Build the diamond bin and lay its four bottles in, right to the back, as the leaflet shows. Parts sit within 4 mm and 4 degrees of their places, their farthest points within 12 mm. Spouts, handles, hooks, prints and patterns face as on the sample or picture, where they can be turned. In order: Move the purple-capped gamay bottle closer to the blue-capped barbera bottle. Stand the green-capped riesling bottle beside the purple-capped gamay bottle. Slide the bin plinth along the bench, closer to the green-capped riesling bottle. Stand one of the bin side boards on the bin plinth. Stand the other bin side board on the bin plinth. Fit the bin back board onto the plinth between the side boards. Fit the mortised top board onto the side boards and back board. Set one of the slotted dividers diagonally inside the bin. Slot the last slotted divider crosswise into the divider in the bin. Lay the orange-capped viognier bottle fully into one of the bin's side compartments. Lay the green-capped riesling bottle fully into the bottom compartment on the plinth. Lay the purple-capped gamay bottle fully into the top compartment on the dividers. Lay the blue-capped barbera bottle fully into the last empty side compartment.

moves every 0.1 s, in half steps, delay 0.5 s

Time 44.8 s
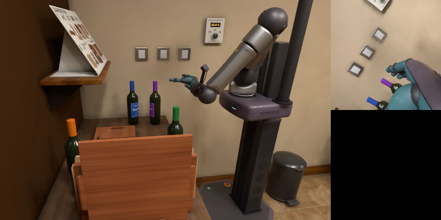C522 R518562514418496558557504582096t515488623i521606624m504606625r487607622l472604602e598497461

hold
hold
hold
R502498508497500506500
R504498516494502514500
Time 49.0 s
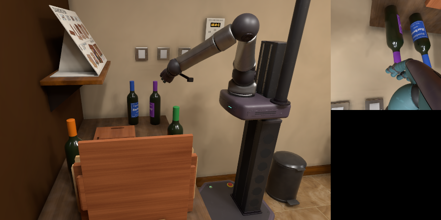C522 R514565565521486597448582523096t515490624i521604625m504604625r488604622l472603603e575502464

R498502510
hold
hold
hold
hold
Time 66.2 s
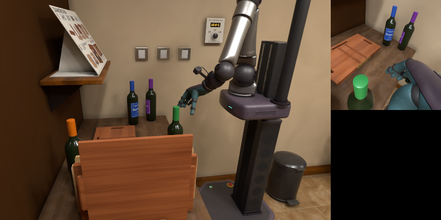C522 R527589479463591483459500591096t515491624i521602625m504603625r487602622l473598606e591473507

R498498505
hold
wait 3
R495518498
R488536495499500503500
R478562489e459526433
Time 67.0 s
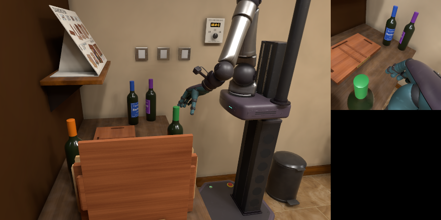C522 R526589479464592483459501591096t515491624i521602625m504603625r487602622l473598606e591473507

R472576485
R468584485
R467584488
R468580490
R472572490
R478558491
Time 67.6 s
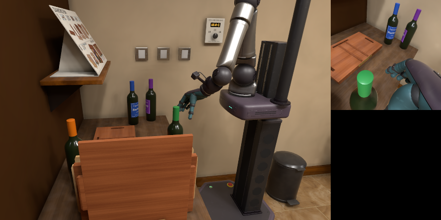C522 R524595477463591483459500591096t515491624i521602625m504603625r487602622l473598606e587475502

R484542495
R490524498
hold
hold
Rt500506500i500497500m500495500r500496500l500494503
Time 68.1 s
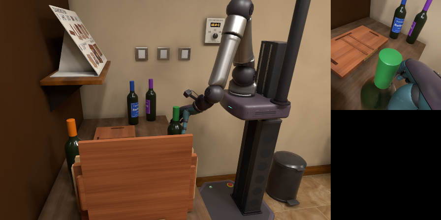C522 R517614474463591483459500591096t515491624i521602625m504603625r487602622l473598606e574487484

hold
Ri500496500m500495500r500495500l500495502
Rt499505500i500496500m500495500r500495500l500495501
Rt499506500i500496500m500495500r500495500l500495501
Rt500506500i500496500m500495500r500495500l499497500
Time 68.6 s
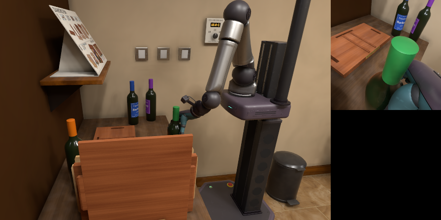C522 R515617473463591483459500591096t515491624i521602625m504602625r487602622l473598606e572489481

Rt500505500i500496500m500495500r500495500l499500499
Rt500505500i500496500m500495500r500495500l499503498
Rt500501500i500496500m500495500r500495500l499503498
Ri500496500m500500499r500495500l499504498
Ri500496500r500495500l499508498
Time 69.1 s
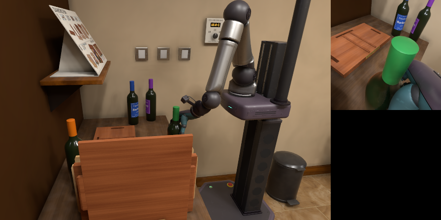C522 R515617473463591483459500591077t515502624i521594626m504593625r487593622l474583611e572489481

Rt500509500i500497500m500498500r500498500
Rt501529498i500488500m500492500l499505499
Rt503546491i499478499m500487499
R502496504t504550487i499474497m500485498l500499500
R502484504t504550487i499472497m501483498r500498500l500499500
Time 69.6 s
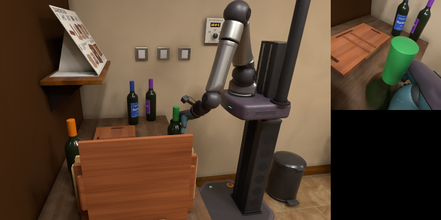C522 R515617473463591483459500591072t515503624i521590626m504590625r488586622l473583611e572489481

R502470504l500498500
R502458504i499471497l500498501
R501452502m501482497r500493499l500498501
R504456503
R504470503l500501500
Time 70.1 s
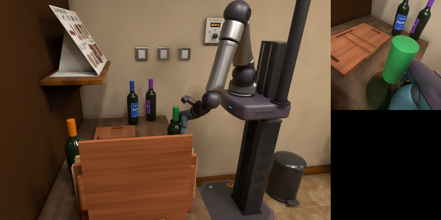C522 R515617473463591483459500591067t515508624i521590625m503590625r488585622l472588609e572489481

hold
hold
hold
hold
hold
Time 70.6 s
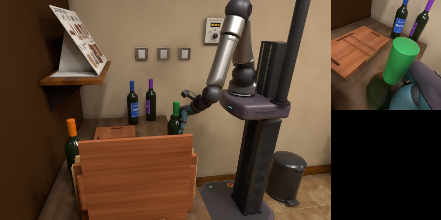C522 R515610473463591483459500591067t514507625i521589626m503590625r487583621l472586610e574486486

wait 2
R501494524500504500500t507549486r501494500
R498494548500510500500
R491492583500518500500e498496514
R486492608500524500500t504549486r500497500e495496521
R485492627501526502500
R485494636500528500500
R484494639500530500500
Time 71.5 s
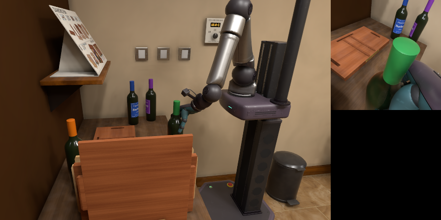C522 R515610474463591483459500591067t514507625i521589626m503590625r487583621l472587610e575485487

R482494640500530500500
R482494640500530500500r501495499
R483492642500530500500
R485492641500532500500
R484494639501530502500
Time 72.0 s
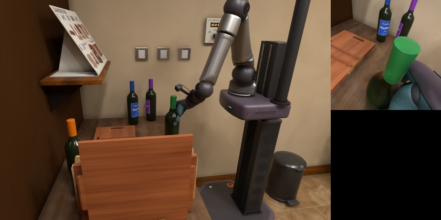C522 R512610498460591490476500597067t515508625i520590626m503590625r487583622l472587610e572483493

R482494640501530502500e463512528
R482494640501530502500e462516531
R482492640500530500500
R483492637500530500500
R483492637500530500500
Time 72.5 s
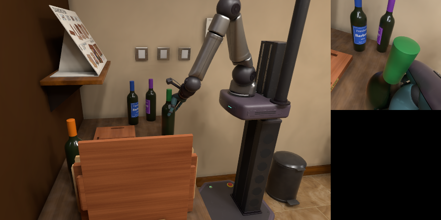C522 R508610525459591497496501600067t515508625i520590626m503590625r487583621l472587610e567483499

R481494634500530500500t503549486r501496500
R485500618500526500500
R490508593500522500500
R495516556r500494500
R499522525501506502500
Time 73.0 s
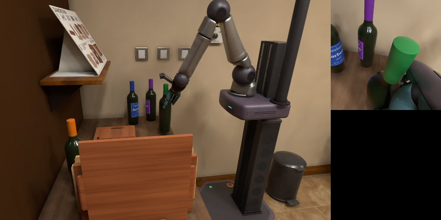C522 R503611554460591506518501598067t515508625i520590626m503590625r487583621l472587610e558486506

R501522506
R504518500
hold
Rr501496500
hold
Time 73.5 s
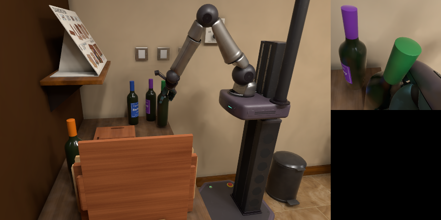C522 R500613577462592513535501594067t514508625i521590626m503590625r487583622l472587610e549491517

hold
R503492501
Rr500495499
hold
R503494501
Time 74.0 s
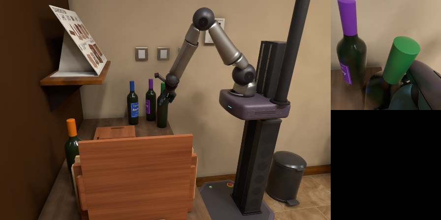C522 R500616578461591514535501594067t515508625i521590626m503590625r487583622l472587610e545494516

R504492500t502549486r501497500
hold
hold
Rr501494500
Rt503547488i500472497
R501500502t501523497i500486500m501492499r500497500
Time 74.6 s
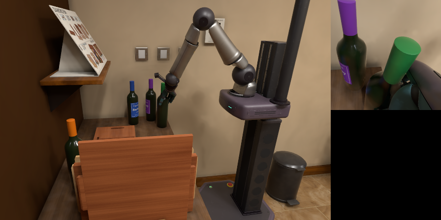C522 R500616578461591513535501594067t515508625i521590626m503590625r487583622l472587610e546494516

Rt501500500i500501500m500501500r500501500
Rt500498500i499503500m500503500r500503500l500502499
R504498498t500497500i499505500m500505500r500505500l500504499
Rt500486499i500511500m500511500r500512500l499511496
Rt500481497i500513498m500514500r500514499l499516493
Rt501487499i500508499m500508500r500513499l500511495
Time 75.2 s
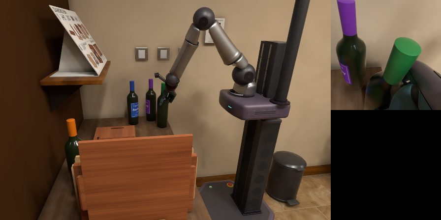C522 R500616578461591513535501594068t514507625i521590626m504590625r487583622l472587610e546494516

Rt501497500i500499500m500501500
R504494500t500503501
R510484497t500504501
R520466494
R528446492
